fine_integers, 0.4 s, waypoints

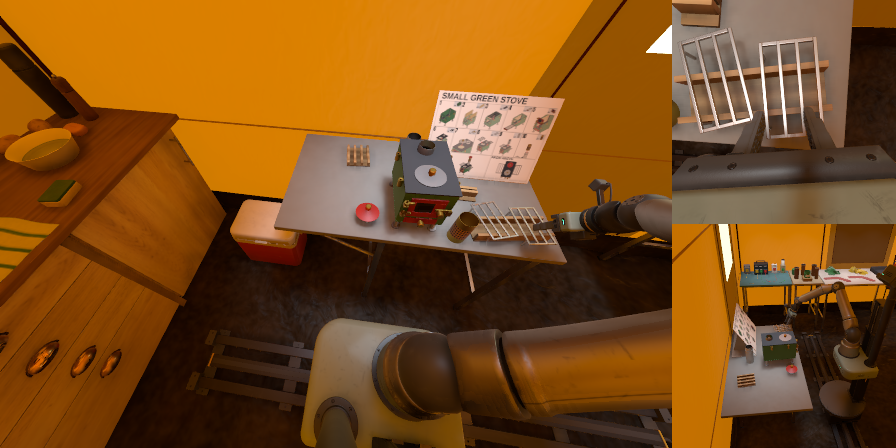R 469 -424 93, 43 6 -90, 13 -99 -1, 46. Base. Camera 4 159 668, 56 8 -82, 13 -99 0
46860,-42407,9279,-30188,-1924,-6977,4612,0,0,0

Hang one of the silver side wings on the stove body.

46906,-43639,8401,-30261,-2092,-6979,4612,1,21,0
